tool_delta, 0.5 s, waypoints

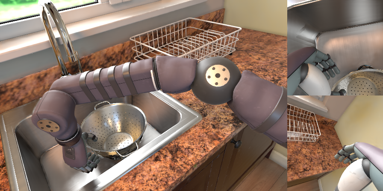R 549 60 552, 0 100 0, 10 0 99, 114, tips 15 -24 137, 21 109 141, 4 109 141, -13 110 136, -28 111 118. L -216 500 415, 26 70 67, 33 -72 62, 38, tips 15 -16 139, 21 -69 140, 4 -69 140, -12 -69 136, -27 -71 121. Camera 1484, -5 59 81, 100 9 0

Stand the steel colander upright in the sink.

R500500500500500500500 L481569402500500500527t500514500i500487500m500487500r500487500l500486500
